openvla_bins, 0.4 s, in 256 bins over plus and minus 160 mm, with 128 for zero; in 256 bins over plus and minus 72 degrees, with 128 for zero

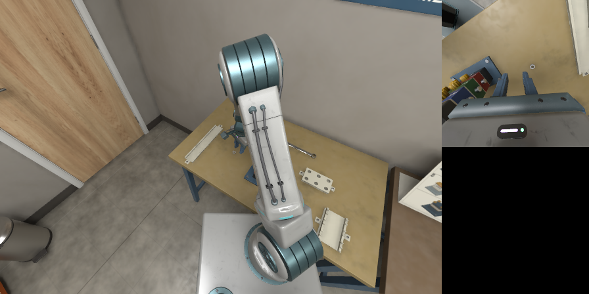R 89 6 832, -1 60 80, -56 -67 49, 31. Base. Camera 809, 0 -59 -80

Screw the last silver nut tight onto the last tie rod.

125 124 158 128 99 88 72 128 128 128
